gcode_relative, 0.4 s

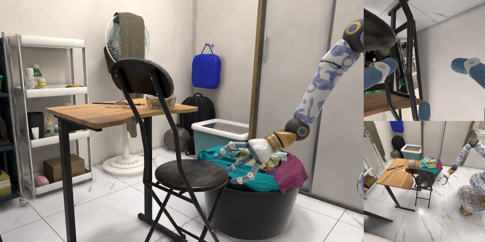R 578 66 547, 59 62 -52, -44 78 44, 80, tips 0 -48 146, 41 24 146, -41 24 146. Base. Camera 138 773 875, 66 -72 -21, -73 -68 2

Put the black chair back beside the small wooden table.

G91 G1 X1.5 Y-34.7 Z-46.0 A2.3 B-6.5 C-21.1 S79.7
